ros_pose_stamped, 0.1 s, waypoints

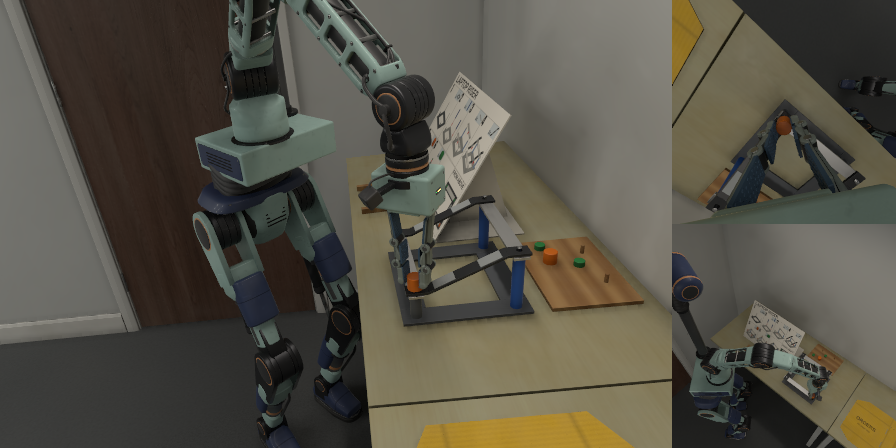R 573 -89 97, 2 0 -100, -96 -27 -2, 24. Base. Camera 1054 -613 566, -70 55 -46, 66 75 -11
pose: {position: {x: 0.5730, y: -0.0888, z: 0.0973}, orientation: {x: -0.798, y: 0.602, z: -0.005, w: 0.006}}
gripper: {position: 0.0242}
base: {forward: 0.0000, left: 0.0000, turn_left: 0.000}

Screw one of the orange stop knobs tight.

pose: {position: {x: 0.5710, y: -0.0883, z: 0.0969}, orientation: {x: -0.460, y: 0.888, z: -0.001, w: 0.007}}
gripper: {position: 0.0005}
base: {forward: -0.0005, left: 0.0001, turn_left: 0.000}
